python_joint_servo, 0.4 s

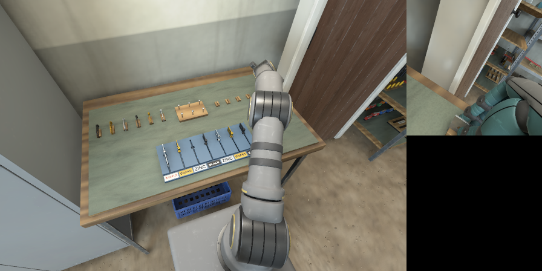R joints 27 56 -5 59 -40 35 94, 596 -385 37, 34 -6 -94, 1 -100 7, 0, tips 13 31 105, 21 43 106, 5 43 106. Torso joints 508. Base. Camera 11 134 623, 58 -20 -79, -32 -95 0
arm.servo_j([0.477, 0.973, -0.095, 1.022, -0.692, 0.611, 1.633])
arm.gripper.move(0.000)
arm.move_thumb(0.013, 0.031, 0.105)
arm.move_index(0.021, 0.043, 0.106)
arm.move_middle(0.005, 0.043, 0.106)
torso.move(0.508)
base.move(0.000, 0.000, 0.000)

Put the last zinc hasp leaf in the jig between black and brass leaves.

arm.servo_j([0.440, 0.815, -0.099, 1.152, -0.687, 0.649, 1.631])
arm.move_thumb(0.014, 0.041, 0.101)
arm.move_index(0.019, 0.039, 0.104)
arm.move_middle(0.004, 0.039, 0.103)
